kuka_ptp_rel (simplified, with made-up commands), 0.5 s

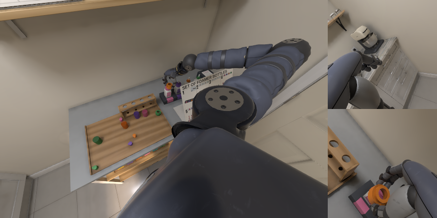R joints 77 109 -99 118 67 -35 28, 375 -508 213, 0 1 -100, 99 -12 0, 34, tips 15 21 124, 24 70 125, 6 70 125, -10 43 56, -22 42 51. L joints 47 110 -46 141 44 -56 78, 429 419 386, 32 11 -94, -88 -32 -34, 96, tips 15 12 123, 21 -106 124, 4 -106 125, -13 -107 122, -28 -104 102. Torso joints 851. Base. Head -54 55. Camera 93 -58 702, 34 -46 -82, -81 -59 0

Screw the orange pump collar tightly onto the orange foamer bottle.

R: PTP_REL {A1 1.84, A2 2.16, A3 -1.47, A4 -12.51, A5 -0.05, A6 -1.34, A7 7.95}
R: GRIP(19.1)
L: PTP_REL {A1 -0.09, A2 -0.12, A3 -0.26, A4 -0.02, A5 -0.41, A6 0.05, A7 0.21}
SET_torso({t1 1.4})
